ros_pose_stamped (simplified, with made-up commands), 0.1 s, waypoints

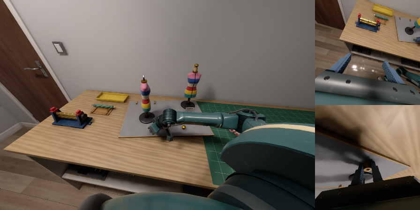R 482 -207 26, 51 17 -84, -31 95 0, 22. L 442 446 313, 52 -36 -78, -56 -83 1, 92. Base. Head -28 38. Camera 106 -40 525, 70 -37 -61, -47 -89 0
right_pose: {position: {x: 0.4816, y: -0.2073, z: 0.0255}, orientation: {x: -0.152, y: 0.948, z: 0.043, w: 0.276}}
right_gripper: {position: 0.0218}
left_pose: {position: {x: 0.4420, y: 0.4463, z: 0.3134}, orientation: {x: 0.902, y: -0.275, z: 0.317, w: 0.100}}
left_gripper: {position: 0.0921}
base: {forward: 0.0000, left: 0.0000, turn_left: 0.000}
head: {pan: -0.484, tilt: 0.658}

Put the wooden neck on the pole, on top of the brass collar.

right_pose: {position: {x: 0.4829, y: -0.2069, z: 0.0575}, orientation: {x: -0.152, y: 0.948, z: 0.043, w: 0.276}}
right_gripper: {position: 0.0159}
left_pose: {position: {x: 0.4420, y: 0.4460, z: 0.3133}, orientation: {x: 0.902, y: -0.274, z: 0.318, w: 0.098}}
base: {forward: 0.0000, left: -0.0001, turn_left: 0.000}
head: {pan: -0.479, tilt: 0.657}
